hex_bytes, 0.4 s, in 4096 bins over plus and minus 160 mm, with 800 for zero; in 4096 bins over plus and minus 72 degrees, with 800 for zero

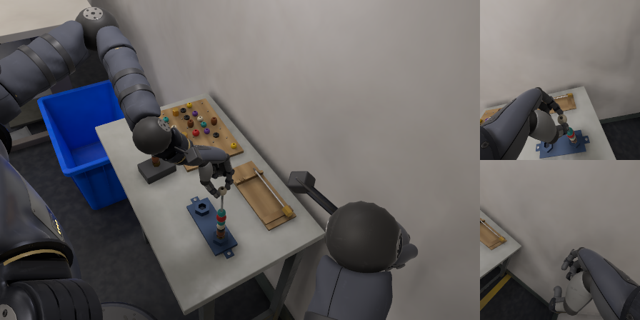R 216 510 266, 0 100 0, 78 0 62, 21, tips 16 22 106, 17 73 107, 6 44 74, -10 40 66, -22 39 59. L -3 663 512, 26 93 -26, -72 1 -69, 7, tips 15 -32 124, 15 -64 125, 6 -45 62, -10 -43 56, -22 -42 51. Base. Camera 895, 5 74 67, 100 -6 0

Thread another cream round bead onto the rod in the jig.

800800800800800800C7B8008008008008008008008008008008008008008008007E98068858047FD802FFF800800800800800800800800800800800800800800800800800800
